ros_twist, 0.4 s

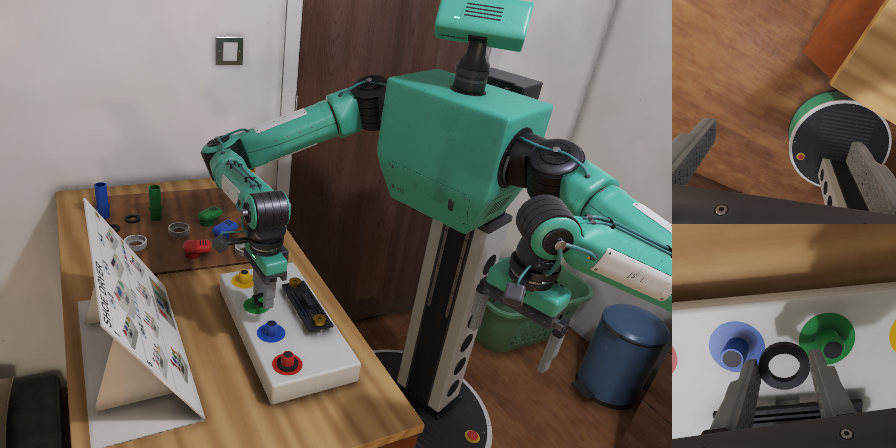R 547 -85 118, -2 -1 -100, -26 -97 2, 41. L 454 398 280, 0 0 -100, 0 -100 0, 110. Base. Camera 1152 627 833, -65 -58 -49, -70 70 11

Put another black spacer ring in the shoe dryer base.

right_twist: {linear: {x: 0.032, y: 0.109, z: -0.024}, angular: {x: 0.00, y: -0.01, z: 0.00}}
right_gripper: {position: 0.036}
left_twist: {linear: {x: 0.000, y: 0.001, z: 0.000}, angular: {x: 0.00, y: 0.00, z: 0.00}}
left_gripper: {position: 0.110}
cmd_vel: {linear: {x: 0.000, y: 0.000}, angular: {z: 0.000}}
